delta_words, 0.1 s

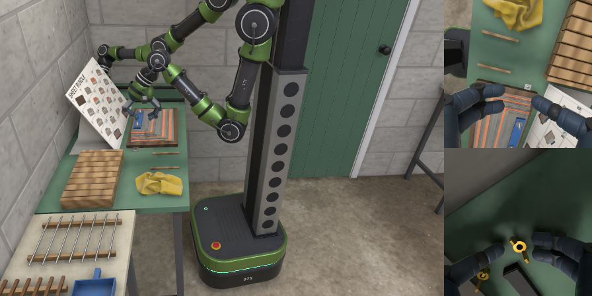R -587 780 1592, 0 100 0, 32 0 95, 33, tips 0 -26 130, 12 24 130, -12 25 130. L -267 604 1073, 0 100 -1, -96 -1 -27, 33, tips 0 25 129, 12 -24 131, -12 -24 130. Base. Camera 1583, 3 56 83, 100 -5 0

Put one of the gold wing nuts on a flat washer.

R right 1 down 5 tipaway 0 close 1t500501499i500500499m500500499 L right 0 close 1t500500500i500500500m500500500 B500500500
